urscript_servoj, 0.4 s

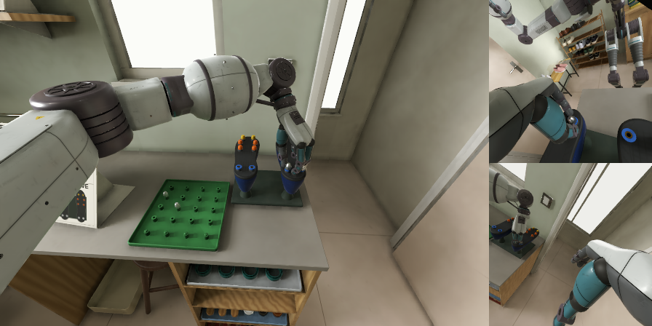R joints 105 82 -18 124 -84 109 -142, 469 -434 469, 0 0 -100, 100 0 0, 119, tips 21 -14 152, 30 130 154, 6 130 155. L joints 125 15 -89 74 130 -88 -83, 709 -109 172, -1 0 -100, 78 62 -1, 11, tips 21 -36 153, 24 -80 155, 9 -54 89. Torso joints 369. Base. Head 3 36. Camera 244 4 514, 81 4 -59, 5 -100 0
servoj([1.8369, 1.4393, -0.3055, 2.1641, -1.4722, 1.9053, -2.4726]) # right
rq_move(0) # right
set_thumb([0.021, -0.014, 0.152]) # right
set_index([0.030, 0.130, 0.154]) # right
set_middle([0.006, 0.130, 0.155]) # right
servoj([2.1783, 0.2677, -1.5616, 1.2882, 2.2613, -1.5335, -1.4470]) # left
rq_move(232) # left
set_thumb([0.021, -0.036, 0.153]) # left
set_index([0.024, -0.080, 0.155]) # left
set_middle([0.009, -0.054, 0.089]) # left
set_torso([0.369])
set_base([0.000, 0.000, 0.0000])
set_head([0.0528, 0.6278])

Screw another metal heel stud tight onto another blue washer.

servoj([1.8276, 1.4452, -0.3060, 2.1637, -1.4733, 1.8965, -2.4769]) # right
servoj([2.2738, 0.4605, -1.6907, 1.6024, 2.0885, -0.9619, -0.6658]) # left
set_thumb([0.022, -0.036, 0.153]) # left
set_middle([0.009, -0.054, 0.092]) # left
set_torso([0.370])
set_base([0.000, 0.000, -0.0001])
